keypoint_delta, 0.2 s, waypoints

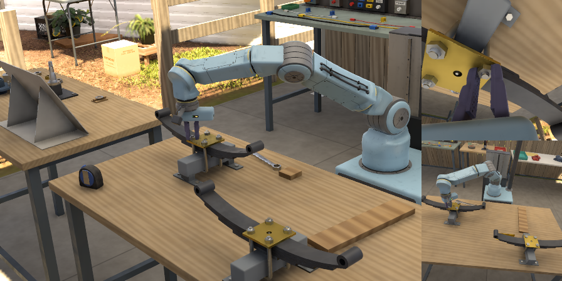R -113 700 1799, 0 100 1, -99 0 11, 16. Camera 824, -3 37 93, 100 7 0

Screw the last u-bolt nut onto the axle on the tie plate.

R502501502487500488515500510
